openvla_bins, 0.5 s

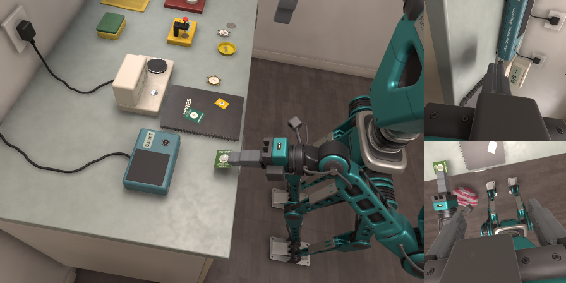R 132 -263 535, -10 54 83, 15 -82 55, 94. L 51 40 662, -93 1 38, -31 -59 -75, 0. Camera 626, 9 -54 -83

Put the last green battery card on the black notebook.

128 128 128 128 128 128 255 125 65 177 123 148 140 0
